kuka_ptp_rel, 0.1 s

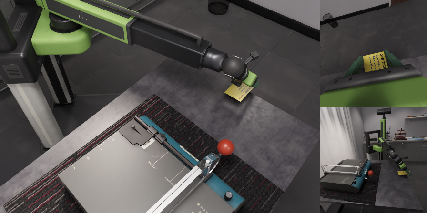R joints 34 272 41 -83 -82, 823 -324 33, 46 47 -75, 72 -70 0, 76. Torso joints 626. Camera 439 -1163 909, 2 63 -77, 100 -4 -1

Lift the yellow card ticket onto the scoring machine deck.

PTP_REL {A1 0.10, A2 -0.3, A3 0.40, A4 -0.01, A5 -0.13}
GRIP(73.7)
SET_torso({t1 10.0})
